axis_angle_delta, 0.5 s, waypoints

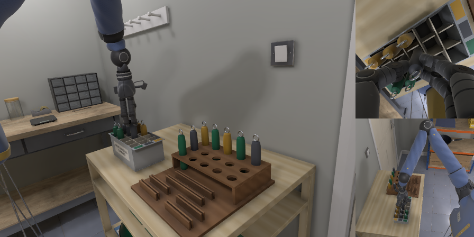R 577 -308 177, 5 5 -100, -71 -70 -7, 15, tips 0 -19 176, 15 17 177, -15 18 178. Base. Camera 67 -1084 432, 68 67 -28, 68 -73 -10

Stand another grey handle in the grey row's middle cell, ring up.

position: 0.0 -0.1 -4.3; rotation: 0.33 -0.93 -0.18 0.2; gripper: 0.1; thumb: 0.0 0.8 -0.2; index: 0.0 -0.5 -0.2; middle: 0.0 -0.7 -0.2
base: 0.0 0.0 0.0
